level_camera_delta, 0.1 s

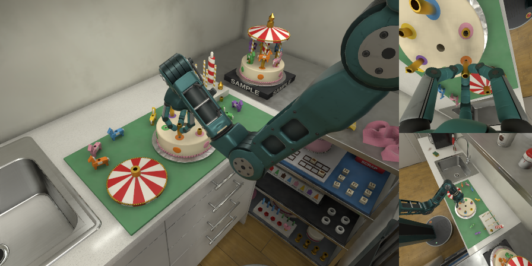R -51 527 626, -9 100 3, -24 0 -97, 11, tips 0 -15 152, 13 7 152, -11 6 152. Base. Camera 654, 2 66 75, 100 -2 0

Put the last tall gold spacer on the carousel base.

R500503500500500502489t500504499i493496497m506497497
